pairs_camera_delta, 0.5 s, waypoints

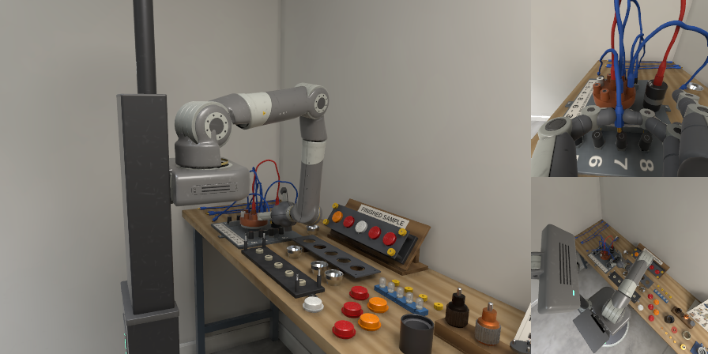R 16 159 1695, -48 13 87, 87 -3 48, 8, tips 0 -17 156, 30 95 176, 0 14 158, -30 106 172. Base. Camera 558, 1 -98 -18

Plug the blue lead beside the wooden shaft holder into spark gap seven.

position x=-2 y=+15 z=+9 rotation rx=-0.2 ry=+0.4 rz=-0.3 grip=-8 thumb thumb_x=+0 thumb_y=+16 thumb_z=-10 index index_x=+0 index_y=+0 index_z=+0 middle middle_x=+0 middle_y=-26 middle_z=-18 ring ring_x=+0 ring_y=+2 ring_z=-1
